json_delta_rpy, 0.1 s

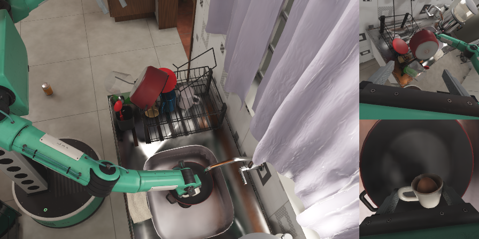R 718 -462 787, 17 6 -98, 97 19 18, 90. L 537 151 1373, 31 -66 -68, -65 -67 36, 110. Camera 496 -902 2192, 17 50 -85, 97 -25 4

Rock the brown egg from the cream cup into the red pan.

{"right": {"position": {"x": 1.3, "y": 0.6, "z": -2.1}, "rotation": {"roll": -1.1, "pitch": -0.1, "yaw": 0.4}, "grip": 0.71}}
